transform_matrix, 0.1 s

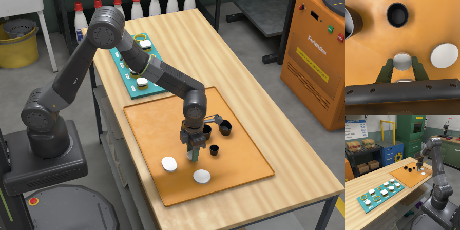R 524 -284 853, 0 0 -100, -1 -100 0, 38. Base. Camera 68 -1273 2015, 27 69 -67, 94 -35 1
matrix: 1.000 -0.007 0.001 0.524 -0.007 -1.000 0.003 -0.284 0.001 -0.003 -1.000 0.853; gripper: 0.038
base: 0.000 0.000 0.000

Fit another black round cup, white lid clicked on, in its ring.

matrix: 1.000 -0.006 0.001 0.540 -0.006 -1.000 0.003 -0.283 0.001 -0.003 -1.000 0.886; gripper: 0.000
